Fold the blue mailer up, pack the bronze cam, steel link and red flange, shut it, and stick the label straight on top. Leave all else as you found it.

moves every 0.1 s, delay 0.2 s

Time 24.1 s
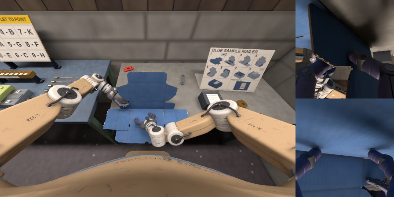C555 R493648320469565569409500459073t500455646i500544647e571582290 L468637338576557468540498592002t500513644i500495642e426571297 E500554

Rt500500501
Lt500488496i500509496
hold
Lt500491497i500507497
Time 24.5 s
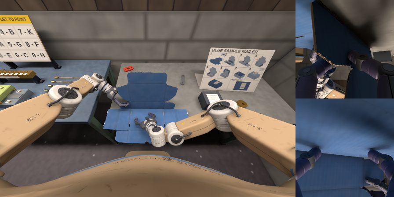C555 R493648320469565569409500459073t500455646i500544647e571582290 L468637338576557468540498592000t500513645i500496643e427571297 E500554

Ri500501500 Lt500497499i500503499
Lt500501500i500499500e496499501
L502500496499496498500t500503499i500498500
L503500495498491496500t500499499i500500499
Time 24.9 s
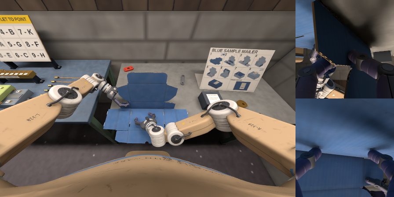C555 R493648320469565569409500459073t500455646i500545646e571582290 L468637338576557468540498592002t500513646i500495643e427571297 E500554

Ri500500501 L504498494498489494500t500501500i500498500
L505498494499488494500t500505500i500492501
L506498494499488494500t500507500i500488503
L505498495498489494500t500506500i500489503
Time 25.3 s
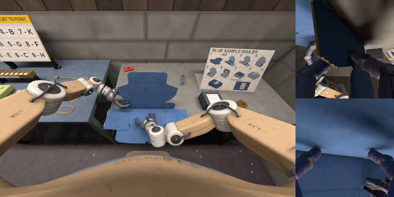C555 R493648320469565570408500460073t500455646i500544646e571582290 L469637337582552476529498596007t500517646i500494643e415566298 E500554

L503499496498493496500t500503500i500492503
hold
Ri500501502 L502498498t500498500i500497501
hold
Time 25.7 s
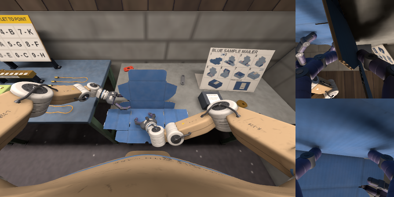C555 R493648320469565570409500460073t500455646i500544646e571582290 L470637336588546487516498599029t500527646i500481646e406565296 E500554

L502499497502501500500t500496499
L500499488508508501500t500495499i500499500
Rt500500499i500501501 L499500480513516502500
L499503476515519502500t500494499
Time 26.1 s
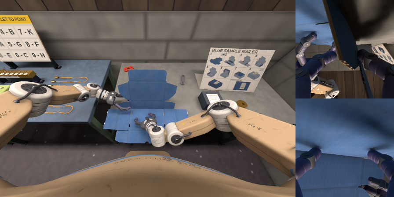C555 R493648320469565569409500459072t500455646i500544647e571582290 L470637336587547486518496598031t500527646i500480647e405564295 E500554

L499507477515519503500t500493499e503488506
Rt500500501 L499511478512516503500t500493499e502492504
L499513479509513503500t500492499e502498502
Rt500500501 L500508487505508502500
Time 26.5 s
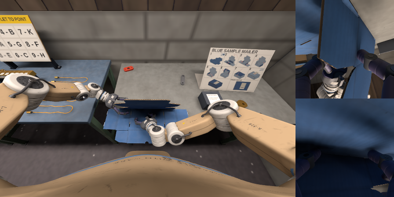C555 R493648320468565569409499459073t500455645i500544646e572582290 L469639327581554476543476587030t500526646i500479647e405558298 E500554

Rt500500501 L500501496500502501500t500494499
L501494506493493499500
L502488515488486498500t500493498
L502487521486482497500
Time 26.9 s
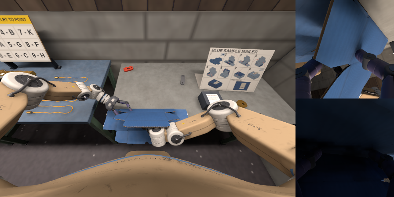C555 R493648320469565569409499459073t500456646i500545647e571582290 L469641324578556473549472583028t500523646i500479647e405557298 E500554

L503491520485482496500t500501500
Rt500498501i500499500 L502495517484481497500t500503501
Ri500498500 L503496514483482499500t500504501
L503496513483483500500i500507499
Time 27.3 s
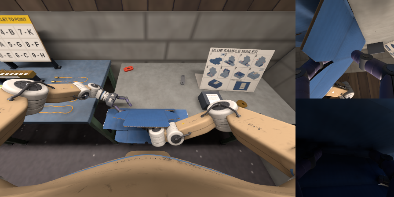C555 R493648320469565570408500460073t500456646i500546647e571582290 L470637332586548482525491596028t500519645i500475647e404562296 E500554

L505497513483483500500i500509498
L504500510483483499500i500504499
L503500509483484499500i500501500
L501499509483484499500i500499500
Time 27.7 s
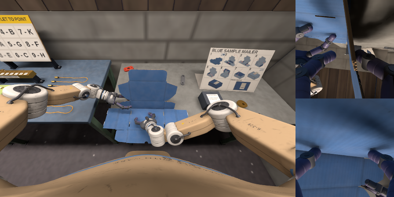C555 R493648320470565570408500460073t500455646i500544646e571582290 L472636338590544493499517599027t500523646i500479646e403565294 E500554

L500499508484485499500
L498500506491491500500
L494501504498497502500
L485501503503501505500
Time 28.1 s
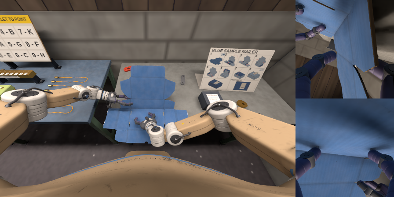C555 R493648321470565570408500460073t500455646i500544646e571582290 L472637342591542503479540589027t500522646i500479646e402568292 E500554

L474501502507503508500t500506500i500493500
Ri500499501 L464500499509505511500t500510500i500489500
L458499496511506512500
L456496492512506513500
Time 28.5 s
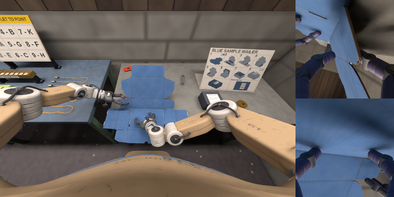C555 R493648320470565570408500460073t500455646i500544646e571582290 L463638344587550504477532592033t500525646i500476646e399565292 E500554

Rt500501500 L460495490510505512500i500498500
L475496493506504508500
L493498497
hold
